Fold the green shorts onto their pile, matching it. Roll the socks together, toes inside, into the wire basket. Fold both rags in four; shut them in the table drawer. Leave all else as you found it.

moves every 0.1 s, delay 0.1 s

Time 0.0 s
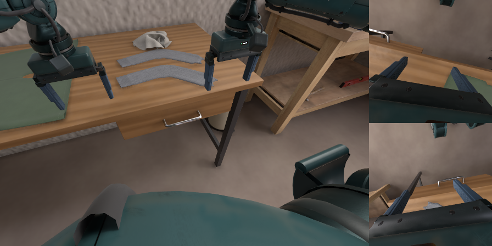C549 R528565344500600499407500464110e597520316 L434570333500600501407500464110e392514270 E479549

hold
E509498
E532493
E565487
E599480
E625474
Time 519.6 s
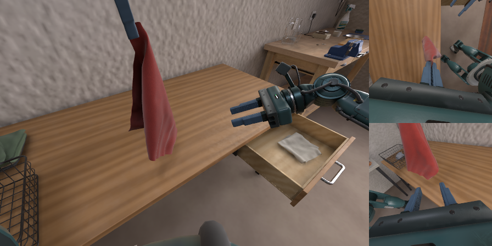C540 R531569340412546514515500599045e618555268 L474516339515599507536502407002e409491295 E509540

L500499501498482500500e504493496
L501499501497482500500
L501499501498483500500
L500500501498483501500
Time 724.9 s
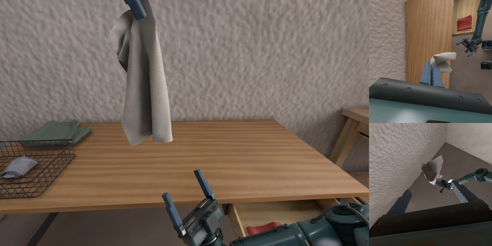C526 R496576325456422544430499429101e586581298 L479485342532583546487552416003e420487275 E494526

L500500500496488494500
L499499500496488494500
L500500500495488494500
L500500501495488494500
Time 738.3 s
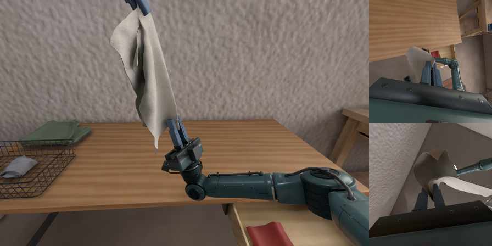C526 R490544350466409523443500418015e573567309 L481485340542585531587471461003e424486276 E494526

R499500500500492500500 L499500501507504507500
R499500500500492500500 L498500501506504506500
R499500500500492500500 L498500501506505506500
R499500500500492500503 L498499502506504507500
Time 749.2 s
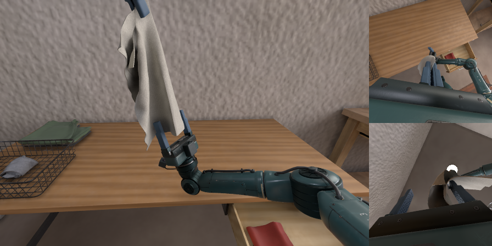C526 R487545355467409525441500419089e568567310 L480485342529585544584500445003e424484273 E494526

R504501496500511500500e504504498
R504500495500510500500e503504498
R504500495500510501500e503504498
R504500495500511501495
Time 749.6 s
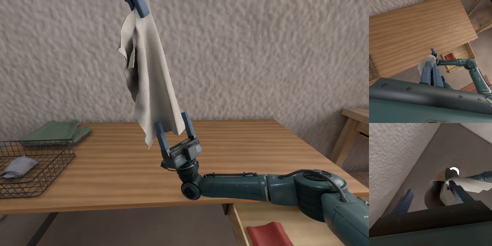C526 R489545354471409529430500429089e570569309 L479485342529585544584500445003e424484273 E494526

R503500495500511500500
R503500495500510500497
R503500495500510500500
R503500495500510500500
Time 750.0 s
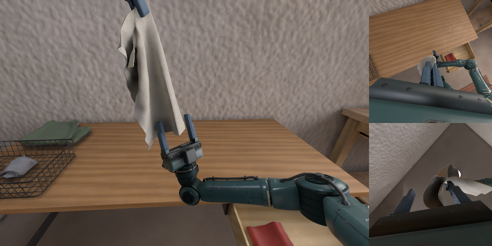C526 R490545351476409533419500441081e571570309 L479485342529585544584499445003e424484273 E494526

R502500495500509500500
R502501497500506500500
R501500498500503500500
hold
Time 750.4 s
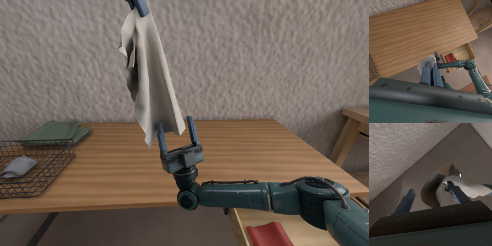C526 R491545350480409536413500451081e571572308 L479485342529585544584500445003e424484273 E494526

hold
hold
hold
R499500502500503500485
R499500503501505500469
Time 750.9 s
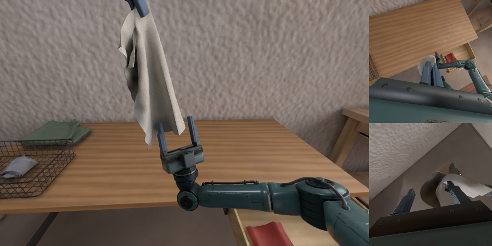C526 R491545350480409536412500452081e571572308 L479485342529585544584500445003e424484273 E494526

hold
R499500500500502500500
hold
hold
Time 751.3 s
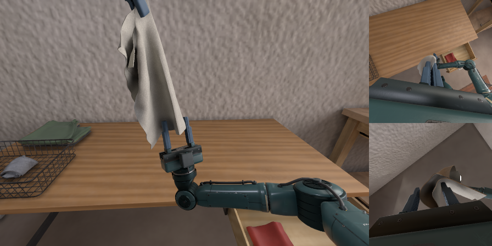C526 R491545350482409537410500457050e570573308 L479485342529585544584500445003e424484273 E494526

hold
hold
hold
hold
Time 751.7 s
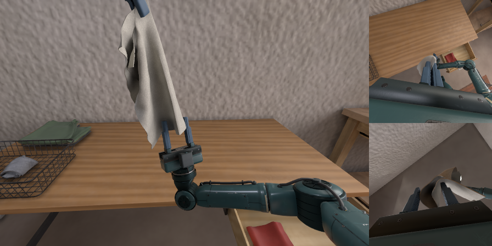C526 R491545350482409537410500457050e570573308 L479485342529585544584500445003e424484273 E494526

hold
hold
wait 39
R500500500500500500490
R500500500500500500490
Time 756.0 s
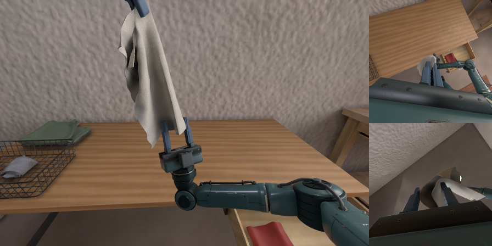C526 R491545350482409537410500457050e570573308 L479485342529585544584500445003e424484273 E494526

R500500500500500500490
R500500500500500500493
hold
hold
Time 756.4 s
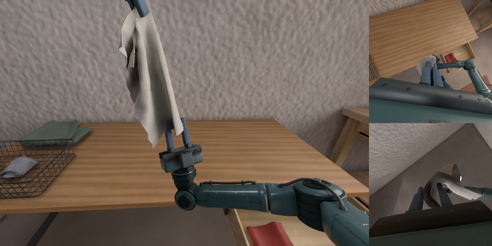C526 R491545350482409537410500457033e570573308 L479485342529585544584500445003e424484273 E494526

R500500500500500500490
R500500500500500500490
R500500500500500500494
hold
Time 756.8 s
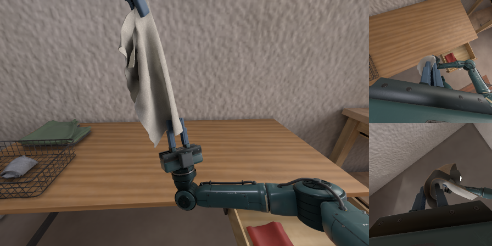C526 R491545350482409537410500457019e570573308 L479485342529585544584500445003e424484273 E494526

hold
hold
R500500500500500500491
R500500500500500500491
R500500500500500500495
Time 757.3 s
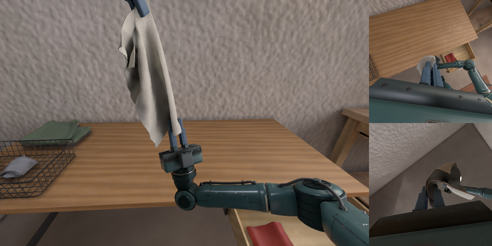C526 R491545350482409537410500457010e570573308 L479485342529585544584500445003e424484273 E494526

R500500500500500500495
hold
hold
hold
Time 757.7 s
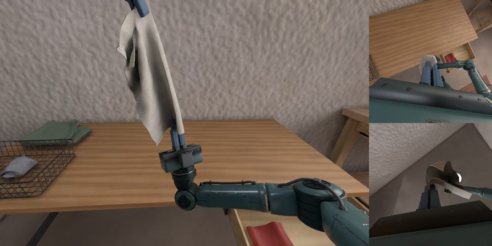C526 R491545350482409537410500457003e570573308 L479485342529585544584500445003e424484273 E494526

hold
hold
hold
hold
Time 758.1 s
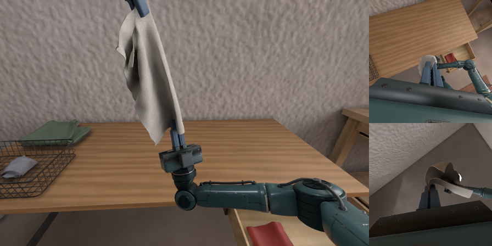C526 R491545350482409537410500457003e570573308 L479485342529585544584500445003e424484273 E494526

hold
hold
hold
hold
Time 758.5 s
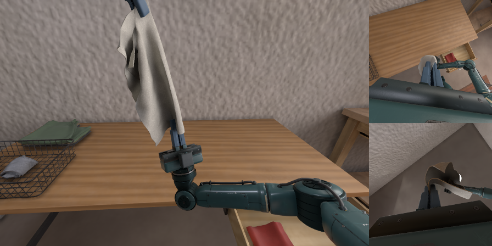C526 R491545350482409537410500457003e570573308 L479485342529585544584500445003e424484273 E494526

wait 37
R501503499499498499500e504496500 L500502504500501500500
R502505497497495498500 L501504508501503500500
R504507495495493496500 L502507513501506500500
R505510494494491495500 L503509516501508500500
R505511494493490495500 L503511517501508500500
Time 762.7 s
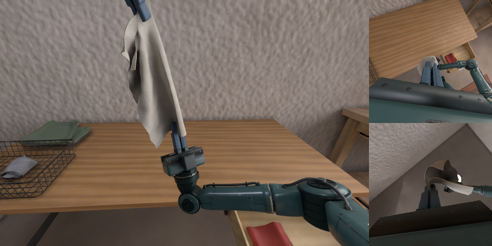C526 R492547349477411539413501452003e573572307 L480487345531585543581500442003e424485275 E494526

R505510493493490494500 L502512517501508500500
R505509493493490494500 L501511515502508500500
R506509493493490494500 L501511514502508500500
R506508494493490494500 L501512511501508500500
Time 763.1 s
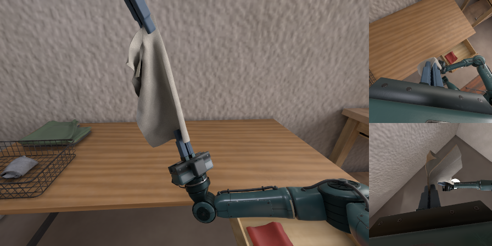C526 R494551346464418544421502439003e583571305 L481492352536584540574501433003e426489279 E494526

R507507494493491495500e520488495 L501513509501508500500
R507506494494491495500 L500513507501508500500
R506505493494490494500 L500513505501509500500
R506504494493490493500 L500514502501509500500
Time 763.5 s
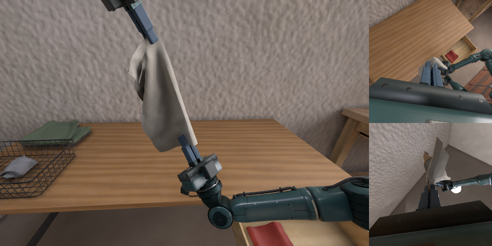C526 R497554343452426547430501429003e591566302 L481497356540584537566502425003e425493283 E494526

R507503494493492492500 L499514500501509500500
R508502494494493491500 L496515498500509499500
R508502494495493491500 L493516498500510499500
R508503494495493490500 L491516498500510499500
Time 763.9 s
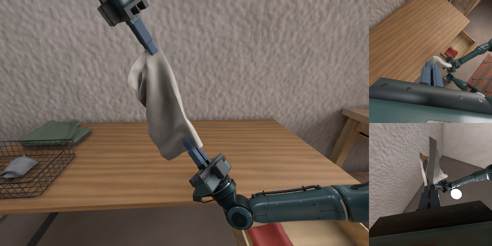C526 R500556341439436547439501421003e601560298 L480503356545583533555503417003e420497285 E494526

R509503494494493490500 L490516497500510499500
R510503494494493490500 L488517496500510499500
R510502494494494490500 L487517496500510499500
R509503495494494490500 L487518497500510499500
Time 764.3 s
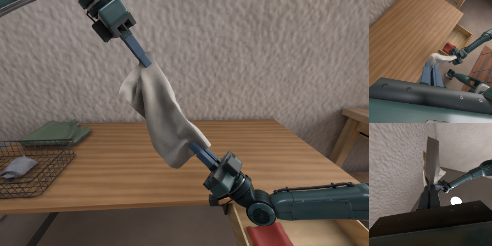C526 R504557338426450545447502415003e610553291 L476510355550582526543502410003e413502286 E494526

R509503495494493490500e515482484 L488518497500509499500
R509502495495492490500 L489518497500509499500
R509502496495493490500 L490518497500510499500
R509503497495494490500 L492518497500510499500
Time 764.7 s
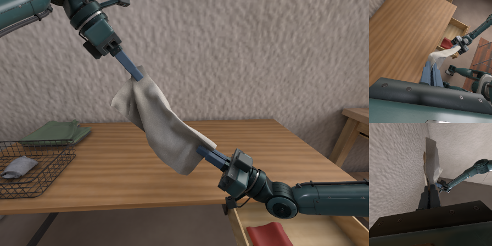C526 R508559336415465541456501410003e617546284 L471518354555582519530502405003e406508286 E494526

R509502498495495489500 L495518497500509498500
R509500498495496488500 L496519497500509497500
R509498498496496488500 L496519497499509496500e492513500
R509497498496496488500 L496519497499509495500
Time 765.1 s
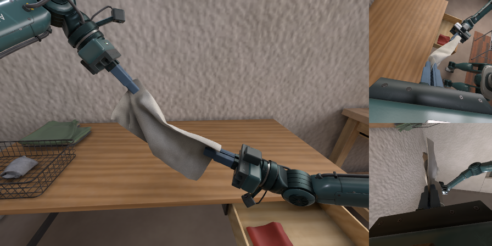C526 R512559335409483536463501407003e621541277 L468525353559580512517502402003e402514287 E494526

R509496498496497488500 L497520497500508495500
R509494498495497488500e504482487 L497520496500508496500
R509493498495496488500e502480489 L497520496499509496500
R509493499496496488500e500477491 L498520496499509496500
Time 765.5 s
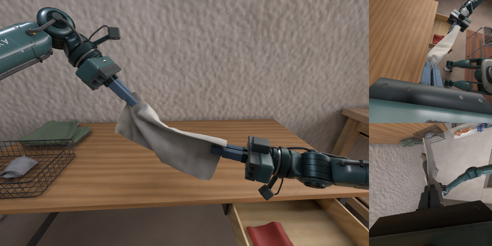C526 R516557334405501533468501405003e624534271 L467533351565576504505500400003e399520287 E494526

R508493499496496487500e499475492 L498520497500509495500
R508493498495497487500e497474492 L499520496500509495500
R508493498495497487500e497478493 L500520496500508496500
R508494499496498487500e497485495 L501520497499506496500
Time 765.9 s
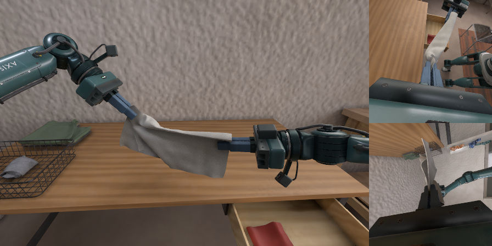C526 R520554334406520527472501404003e624524267 L466542350570571494492500400003e397527288 E494526

R508494500496498487500e497487496 L503519497499504496500
R509493500496499487500e496486496 L505520497499503495500
R509493499496499487500e496484496 L507520497499503495500
R508493499497499487500e494483498 L510520497499503495500
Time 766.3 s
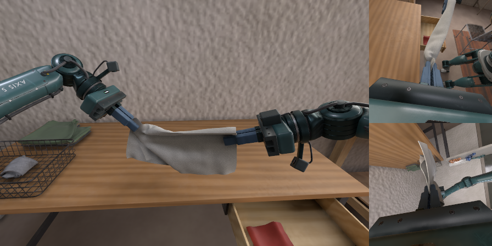C526 R524551334411538523475500403003e622517265 L468550348574566489485500401003e395533288 E494526

R508492500497499487500e493483498 L512520496499503496500
R509491499497500487500e492484499 L514520496500503496500
R508490499497500487500e493485499 L516519496499503495500
R508490499497499487500e492486502 L518520496499503495500
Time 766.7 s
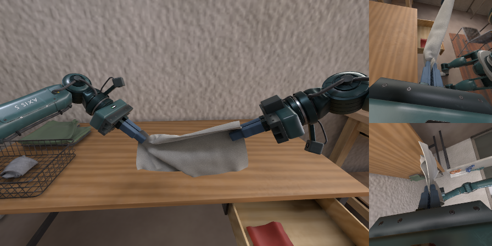C526 R527547334419555520476500403003e620511264 L473559347578561485481500402003e395539289 E494526

R507491500497499488500e491488504 L517520497499502495500
R506492500497499490500e492491504 L514516497500502496500
R504494499498499492500e494493503 L511511498
L506506499500501499500
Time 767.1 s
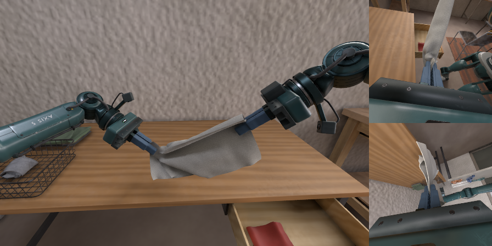C526 R530543334430569517477500403003e616506265 L480566345582555481478500402003e397545290 E494526

R501498500 L502502500
hold
R501499500500500500500
hold
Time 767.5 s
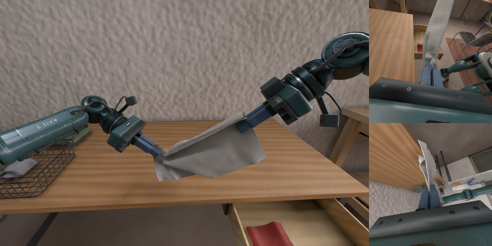C526 R530543334432572516477500403003e615505266 L482568345582554481477500403003e398547291 E494526

hold
hold
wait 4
L500500500500500500532
hold
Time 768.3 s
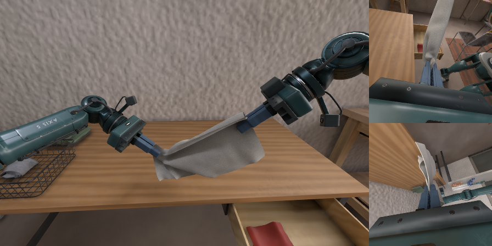C526 R530543334432572516477500403003e615505266 L482568345582554481477500403003e398547291 E494526

R500500500
hold
hold
hold
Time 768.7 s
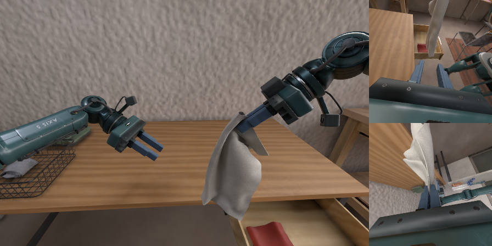C526 R531543334432572516477500403003e616505266 L481568345582554481477500403035e398547291 E494526

hold
hold
hold
hold
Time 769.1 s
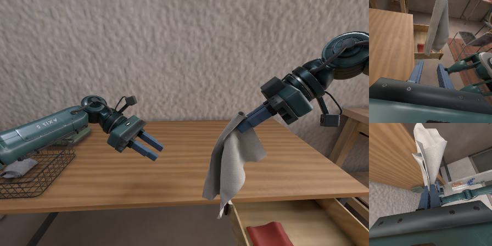C526 R530543334432572516477500403003e616505266 L482568345582554481477500403035e398547291 E494526

hold
hold
R500500500499500497500 L498498501
R501501500499499494500e496497504 L496496503
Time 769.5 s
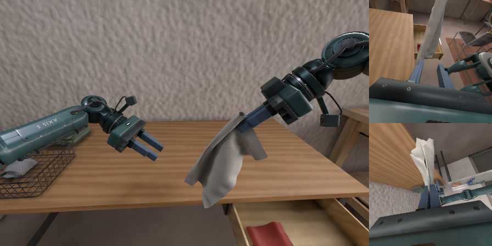C526 R530543334432572516477500403003e615505266 L482568345582554481477500403035e398547291 E494526

R502501499498499491500 L493493504
R503502499498498489500e492495509 L492492504500500500503
R504501499498498488500e491495511 L490491504
R504502499497498487500e491496511 L489492503
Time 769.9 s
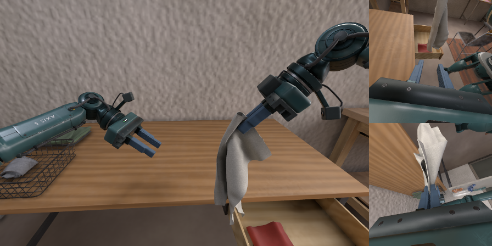C526 R531543333441580513479500402003e613502268 L479565346582554481477500403037e398545291 E494526

R505501500497498487500e489495511 L488493502
R504501499498498487500e489496511 L488494501
R505501499498498488500e490497511 L488495500
R505501499498497488500e490497511 L488496500500500501500
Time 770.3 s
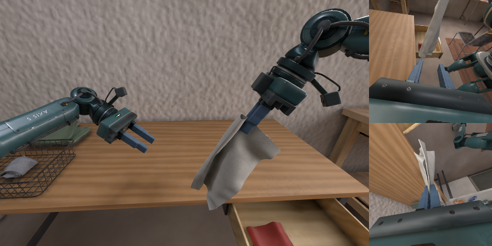C526 R533544333456590508482500402003e609500273 L474562347582554481477500403038e397544290 E494526

R505502499499494491500e492498509 L486497500501498503503
R504502499500490493500 L485499499502497505500
R504501498501488495500 L485499497502496507500
R505501498501487495500 L484500496502496507500
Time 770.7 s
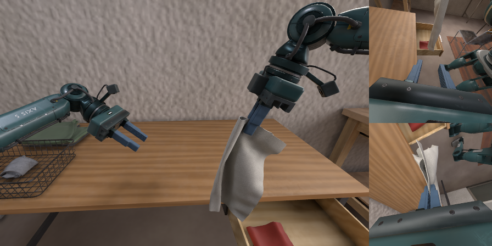C526 R535544332469595503491501400003e605500277 L469561347581557484480501402041e394542288 E494526

R506502498501488495500 L483499496502496506500
R507502498501488495500 L482500495502495506500
R508503497501488495500 L481500494502495507500
R509503497501488496500 L481500492502496507500
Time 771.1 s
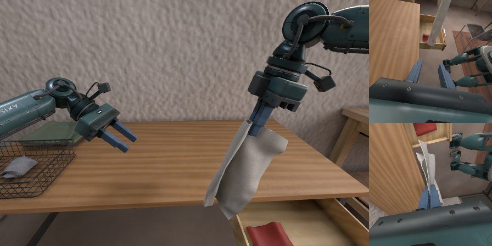C526 R537545331475597500509502400003e604500278 L461561345576565490486502401041e388540283 E494526

R510503497501488496500 L480500491502496507500
R510503497502488495500 L480500490502496506500
R510504497502488495500 L479500489502496506500
R510504497501488495500 L478500488502496506500
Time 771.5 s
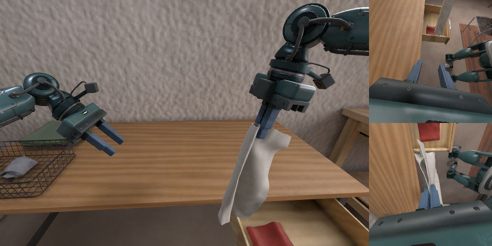C526 R541546330482598498527503404003e605501278 L453561342569572497492504400041e382538277 E494526

R511505497501488495500 L477500487502496507500
R512505496501488495500 L477500487502496507500e486493478
R513505496501488495500 L476501485502496506500
R513505496501488495500 L476501485502496506500
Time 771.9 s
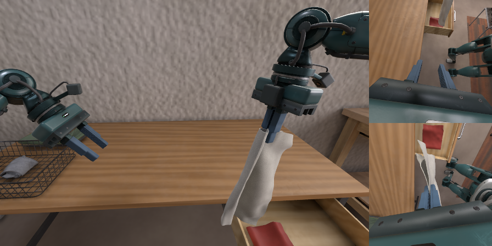C526 R546548329489599497543502410003e606502278 L443561337562578504498507400041e376536269 E494526

R510504497501490496500 L480501487501497505500
R507503498501493497500 L486500491501498504500
R505501499500496498500 L493500495501499502500
R502500500 L497500498
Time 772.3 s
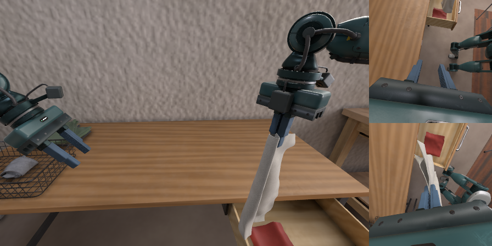C526 R550550328495600497556500417003e608503277 L435561331556582509502509400041e372535261 E494526

hold
hold
hold
hold
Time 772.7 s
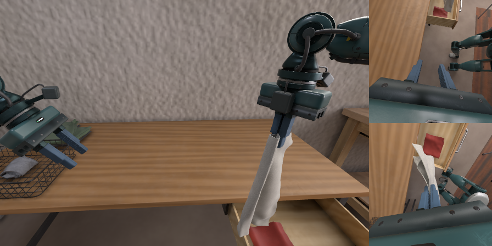C526 R551550327496600497557500418003e608503277 L434561331556583509502510401041e371535260 E494526

hold
hold
E496504
E476518
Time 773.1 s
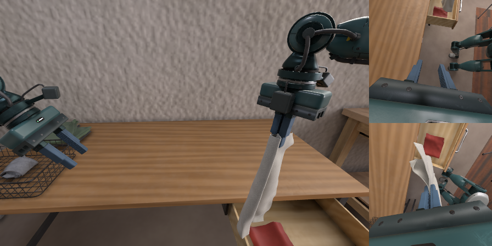C526 R551550327496600497557500418003e608503277 L434561331556583509502510401041e371535260 E494526

E448539
E423558
E416563
E432551
